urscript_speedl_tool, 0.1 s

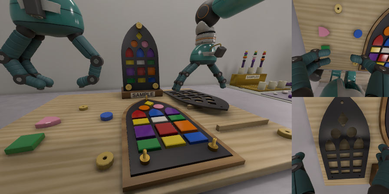R 196 99 391, 1 100 -7, -98 0 -19, 126, tips 0 -94 132, 12 94 134, -12 94 134. L -150 48 201, -3 100 -1, 98 3 21, 44, tips 0 31 129, 12 -30 131, -12 -30 130. Base. Camera 981, 0 31 95, 100 0 0

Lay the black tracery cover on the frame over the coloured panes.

speedl(in_tool([-0.057, 0.017, 0.026, 0.04, 0.01, -0.06]), a=5) # right
rq_move(0) # right
set_thumb([0.000, 0.000, 0.000]) # right
set_index([0.000, 0.000, 0.000]) # right
set_middle([0.000, 0.000, 0.000]) # right
speedl(in_tool([0.054, -0.257, 0.010, -0.05, -0.01, 0.00]), a=5) # left
rq_move(165) # left
set_thumb([0.000, 0.000, 0.000]) # left
set_index([0.000, 0.000, 0.000]) # left
set_middle([0.000, 0.000, 0.000]) # left
set_base([0.000, 0.000, 0.00])
